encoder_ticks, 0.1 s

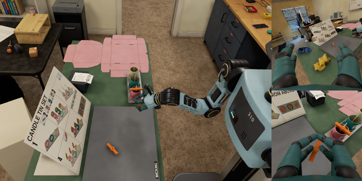R joints 1 7 -16 130 -31 -92 130, 486 -269 107, 65 -44 -62, -56 -83 0, 0, tips 19 -6 131, 19 7 131, -19 14 132, -19 -17 131. L joints -9 11 55 144 -89 85 -137, 381 309 286, 82 -55 -16, -58 -78 -24, 112, tips 19 66 131, 19 -66 131, -19 -66 131, -19 66 131. Torso joints 712. Base. Camera 557 478 920, -5 -71 -70, -100 3 5
2056,2127,1870,3524,1692,1004,3530,0,19,-6,131,19,7,131,-19,14,132,-19,-17,131,1943,2174,2674,3685,1040,3018,494,112,19,66,131,19,-66,131,-19,-66,131,-19,66,131,712,0,0,2048

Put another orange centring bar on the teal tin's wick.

2070,2202,2007,3537,1934,1078,3375,0,19,-4,130,19,4,130,-19,9,130,-19,-12,130,1943,2174,2674,3685,1041,3018,495,112,19,66,131,19,-66,131,-19,-66,131,-19,66,131,712,0,0,2048
